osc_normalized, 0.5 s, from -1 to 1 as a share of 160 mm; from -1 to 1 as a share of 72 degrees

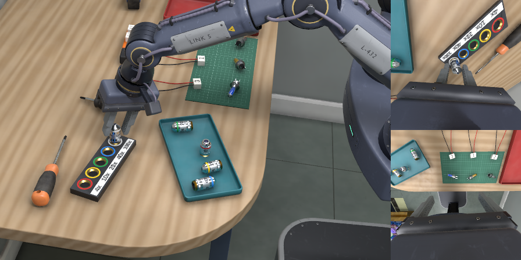R 423 -89 226, 0 0 -100, 0 -100 0, 110. L 685 152 52, 26 -2 -97, 86 46 22, 32. Camera 519 1147 944, 0 -75 -66, -100 -6 7

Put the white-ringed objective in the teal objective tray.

[0.000, 0.000, 0.000, 0.000, 0.000, 0.000, -1.00, 0.005, -0.001, -0.002, 0.212, -0.014, -0.799, 0.43]
